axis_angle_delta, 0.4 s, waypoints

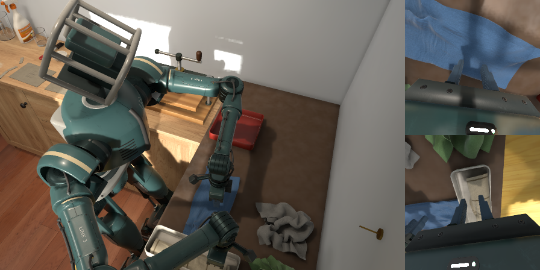R 472 -211 98, -1 0 -100, 1 -100 0, 28. L 405 7 43, 1 2 -100, -14 99 1, 40. Base. Camera 529 -540 1017, -21 63 -75, 95 33 1

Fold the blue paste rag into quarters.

right position: 0.4 -0.4 -0.1; rotation: -0.95 -0.33 0.00 0.5; gripper: 3.1
left position: 0.0 -0.1 -0.3; rotation: -0.98 -0.15 -0.13 0.2
base: 0.0 0.0 0.0
